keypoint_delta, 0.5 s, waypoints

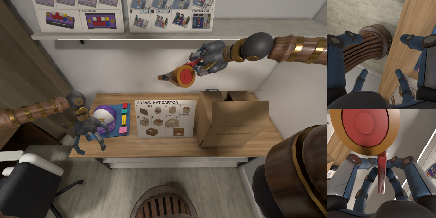R 167 355 591, -45 59 68, 17 -69 71, 23, tips 0 -23 176, 21 5 175, 5 20 175, -18 -5 175. L -402 713 306, 8 92 -39, -82 28 50, 130, tips 0 75 179, 75 0 179, 0 -75 179, -75 0 179. Base. Camera 907, 0 78 62, 100 0 0

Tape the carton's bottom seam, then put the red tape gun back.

R500498499503491511497513489t503525484i474478482m477473481r523522484 L500499499503499498497502502i499500500m500499500r500500500 B467441326
